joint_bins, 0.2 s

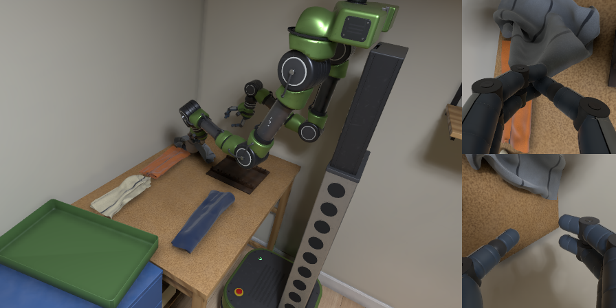R joints 1 -4 119 0 -111 -1, 522 -224 220, 68 0 -73, 73 0 68, 40, tips 0 -29 146, 12 28 146, -12 28 146. L joints -11 14 89 28 -110 6, 575 18 180, 44 -48 -76, -88 -5 -47, 0, tips 0 2 144, 12 0 145, -12 -2 146. Torso joints 759. Base. Camera -156 1123 939, 37 -77 -52, -86 -50 13

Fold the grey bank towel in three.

131 126 128 134 130 134 81 128 128 128 128 128 128 128 128 128 126 129 130 128 127 130 0 128 128 128 128 128 128 128 128 128 128 128 128 128
